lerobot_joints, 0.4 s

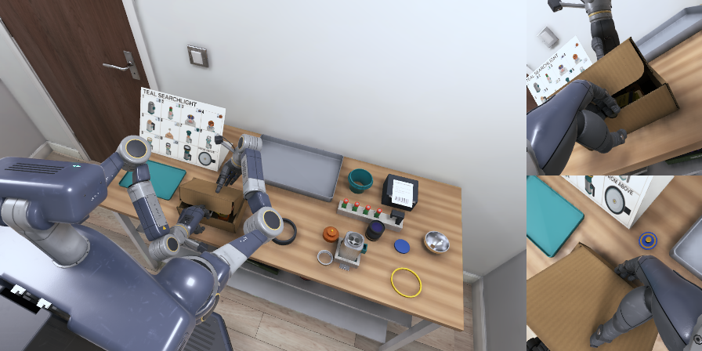R joints 8 70 -62 43 82 -90 21, 536 -8 108, -73 21 -65, 68 38 -63, 96, tips 17 -17 122, 21 104 125, 4 104 125, -13 106 122, -28 104 102. L joints -9 83 -125 111 27 -105 143, 386 -24 84, 38 -3 -92, -92 -13 -37, 31, tips 15 -25 124, 21 -68 125, 4 -73 126, -13 -69 122, -27 -71 109. Torso joints 577. Base. Camera -62 -433 1123, 56 23 -80, 40 -92 1
{"right_j1.pos": 7.9, "right_j2.pos": 70.1, "right_j3.pos": -62.2, "right_j4.pos": 42.7, "right_j5.pos": 81.6, "right_j6.pos": -90.1, "right_j7.pos": 20.5, "right_grip.pos": 100, "right_thumb_x.pos": 16.8, "right_thumb_y.pos": -16.5, "right_thumb_z.pos": 121.6, "right_index_x.pos": 20.6, "right_index_y.pos": 104.2, "right_index_z.pos": 124.7, "right_middle_x.pos": 4.0, "right_middle_y.pos": 103.9, "right_middle_z.pos": 125.3, "right_ring_x.pos": -12.5, "right_ring_y.pos": 105.7, "right_ring_z.pos": 121.7, "right_little_x.pos": -28.1, "right_little_y.pos": 104.1, "right_little_z.pos": 102.4, "left_j1.pos": -9.0, "left_j2.pos": 83.0, "left_j3.pos": -125.4, "left_j4.pos": 111.5, "left_j5.pos": 26.8, "left_j6.pos": -104.6, "left_j7.pos": 143.1, "left_grip.pos": 32, "left_thumb_x.pos": 15.2, "left_thumb_y.pos": -25.1, "left_thumb_z.pos": 124.1, "left_index_x.pos": 20.9, "left_index_y.pos": -68.2, "left_index_z.pos": 125.3, "left_middle_x.pos": 3.5, "left_middle_y.pos": -73.3, "left_middle_z.pos": 126.1, "left_ring_x.pos": -12.6, "left_ring_y.pos": -69.3, "left_ring_z.pos": 121.9, "left_little_x.pos": -27.3, "left_little_y.pos": -71.0, "left_little_z.pos": 109.0, "t1.pos": 577.3, "forward.pos": 0.0, "left.pos": 0.0, "turn_left.pos": 0.0}

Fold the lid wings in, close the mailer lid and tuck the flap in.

{"right_j1.pos": 8.7, "right_j2.pos": 69.3, "right_j3.pos": -62.4, "right_j4.pos": 44.6, "right_j5.pos": 81.1, "right_j6.pos": -89.4, "right_j7.pos": 21.1, "right_grip.pos": 94, "right_thumb_x.pos": 13.8, "right_thumb_y.pos": -8.4, "right_thumb_z.pos": 124.4, "right_index_x.pos": 20.4, "right_index_y.pos": 101.7, "right_index_z.pos": 125.3, "right_middle_x.pos": 4.3, "right_middle_y.pos": 100.6, "right_middle_z.pos": 126.6, "right_ring_x.pos": -12.5, "right_ring_y.pos": 106.7, "right_ring_z.pos": 121.7, "right_little_x.pos": -27.7, "right_little_y.pos": 103.7, "right_little_z.pos": 102.6, "left_j1.pos": -9.2, "left_j2.pos": 82.8, "left_j3.pos": -126.4, "left_j4.pos": 110.4, "left_j5.pos": 25.3, "left_j6.pos": -104.7, "left_j7.pos": 143.3, "left_grip.pos": 33, "left_thumb_x.pos": 15.4, "left_thumb_y.pos": -25.0, "left_thumb_z.pos": 124.1, "left_index_x.pos": 20.9, "left_index_y.pos": -68.3, "left_index_z.pos": 125.0, "left_middle_x.pos": 3.6, "left_middle_y.pos": -75.1, "left_middle_z.pos": 126.3, "left_ring_x.pos": -12.6, "left_ring_y.pos": -69.4, "left_ring_z.pos": 122.0, "left_little_x.pos": -27.4, "left_little_y.pos": -70.8, "left_little_z.pos": 108.9, "t1.pos": 577.3, "forward.pos": -0.2, "left.pos": 0.1, "turn_left.pos": 0.0}
